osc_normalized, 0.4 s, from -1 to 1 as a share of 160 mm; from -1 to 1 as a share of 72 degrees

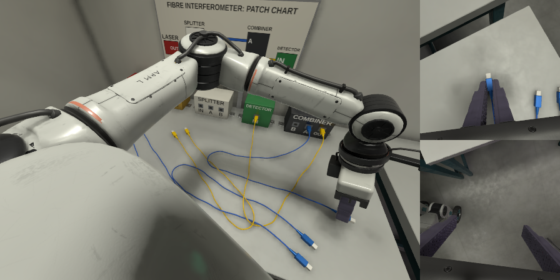R 283 -543 233, 0 0 -100, 0 -100 0, 128. L 470 -53 42, 4 -31 -95, -99 -13 0, 11. Base. Head 45 45. Camera 127 57 453, 50 50 -71, 71 -71 0

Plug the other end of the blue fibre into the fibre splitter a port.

[0.000, 0.000, 0.000, 0.000, 0.000, 0.000, -1.00, 0.014, 0.573, 0.122, 0.001, -0.005, 0.277, 1.00, 0.000, 0.000, 0.000, 0.000, 0.000]
